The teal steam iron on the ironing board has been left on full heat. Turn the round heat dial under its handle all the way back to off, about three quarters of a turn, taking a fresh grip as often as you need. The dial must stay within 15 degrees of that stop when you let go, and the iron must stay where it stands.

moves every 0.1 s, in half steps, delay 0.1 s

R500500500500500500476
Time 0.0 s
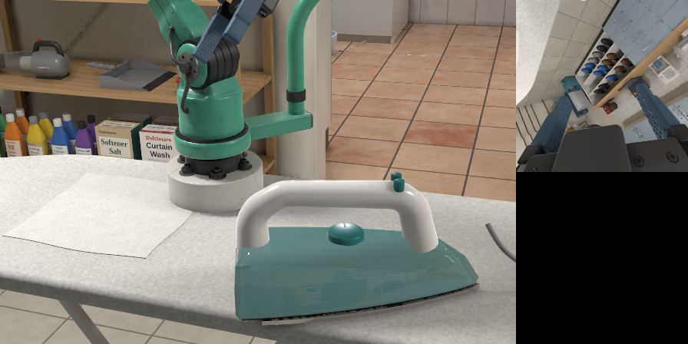C524 R481548448455564438546457422076

R506508501503502495500
R515522504511504490500
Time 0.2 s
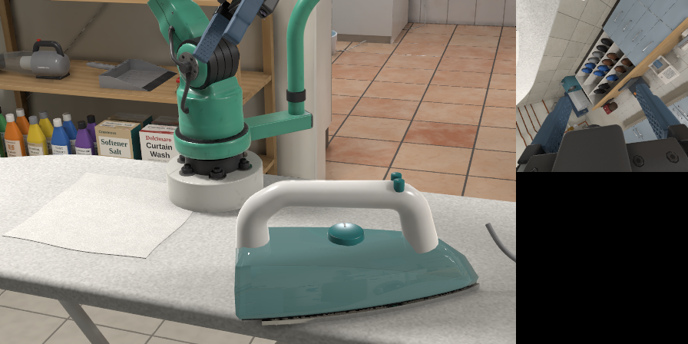C524 R482548448455564438546457422076

R525536506515508483500
R534544507521510478500
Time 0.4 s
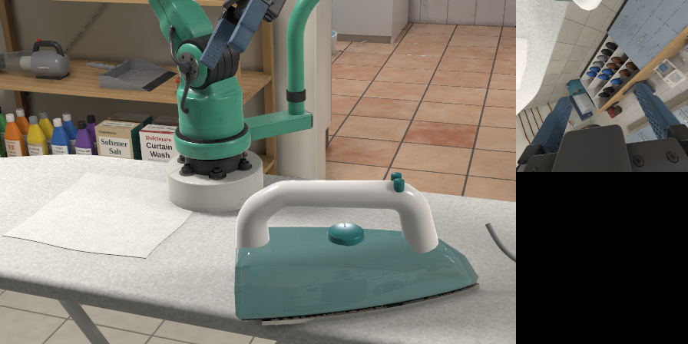C524 R484551449457569442542459419073

R540548510524512476500
R542550511524512474500
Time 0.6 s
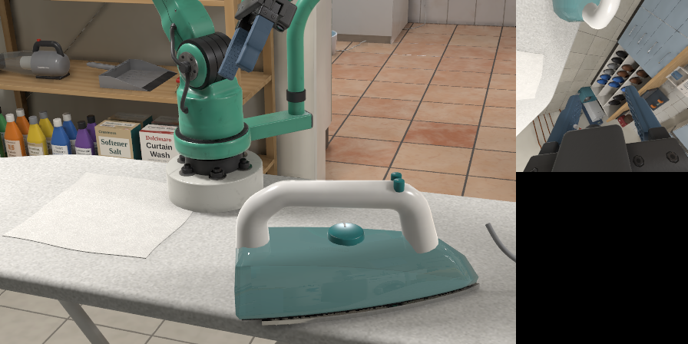C524 R487556449460577450535462414052

R544548511524512474500
R545544513524512474500
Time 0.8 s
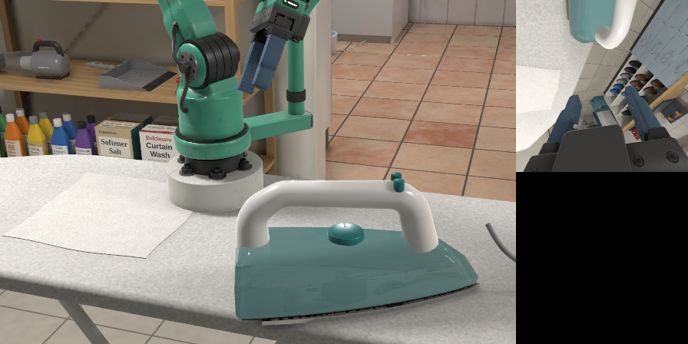C524 R492562451466585459528467410052

R545542515524512474500
R545540515524512474500
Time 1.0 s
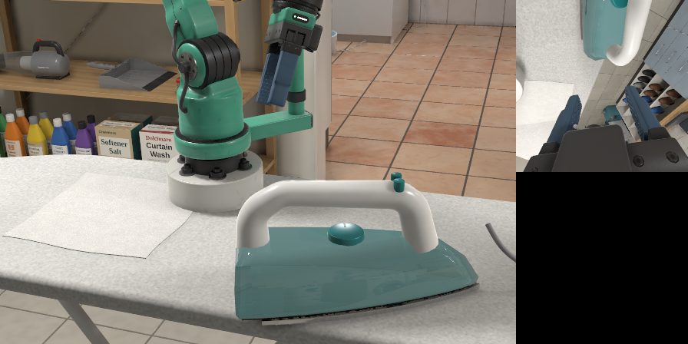C524 R497566452473591468520473406052

R547538515524512476500
R549536514526510475500
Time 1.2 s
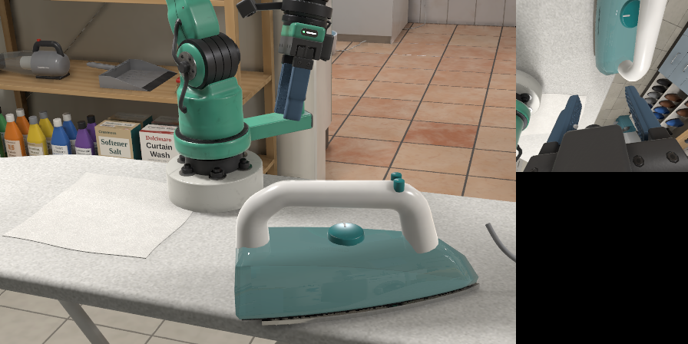C524 R502571454481596478514480403052

R545530513522510476500
R539526514521510478500
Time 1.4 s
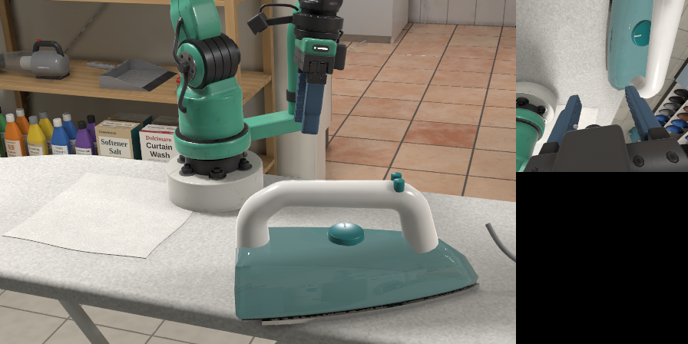C524 R507574455488599488509489401052

R532520511517508483500
R523512506512506488500
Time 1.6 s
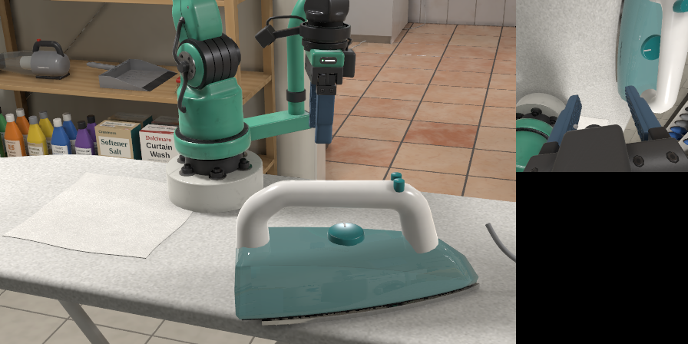C524 R511577457496600496504496400052

R515508504507504493500
hold
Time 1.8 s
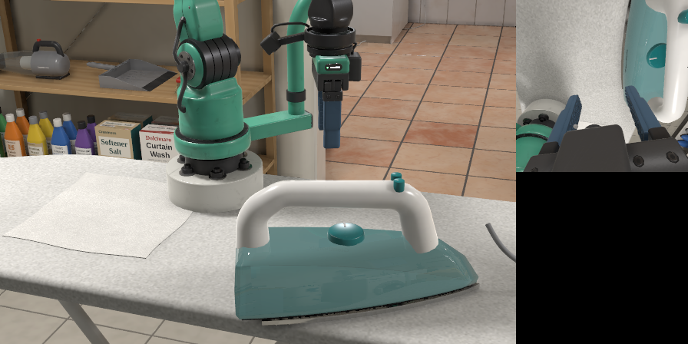C524 R514578458499600500502500400052

R500500502
hold
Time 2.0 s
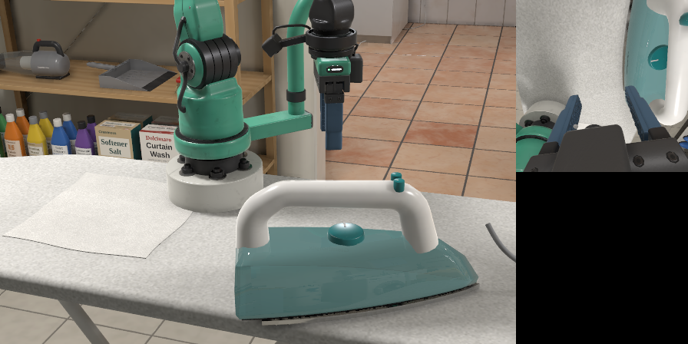C524 R514579458500600500502500400052

R500500500500500500514
R500498490
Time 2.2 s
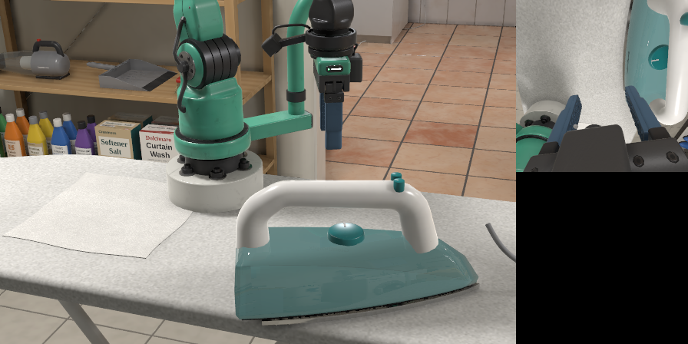C524 R514579458500600500502500400052

R502496475
R502492461
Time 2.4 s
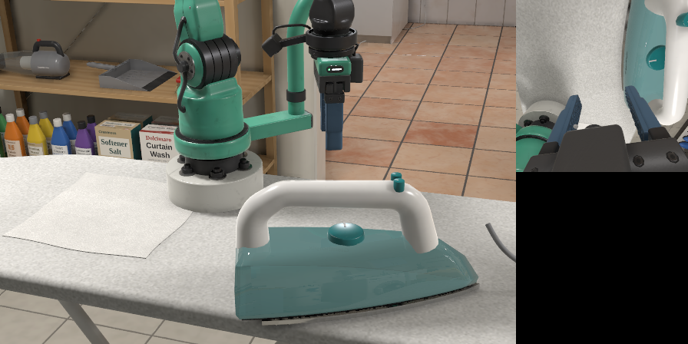C524 R514578456500600500502500400052

R503490447
R504494440
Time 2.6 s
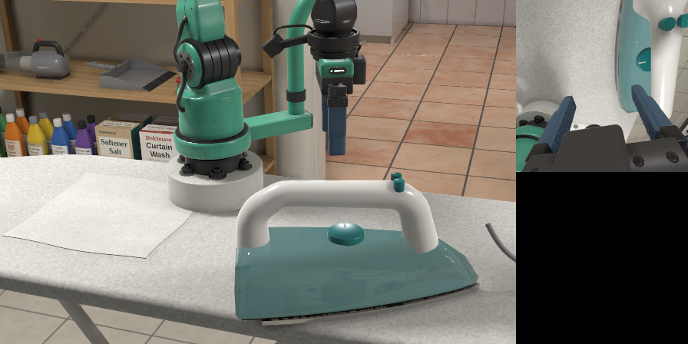C524 R514577451500600500502500400066

R504498439
R504504439
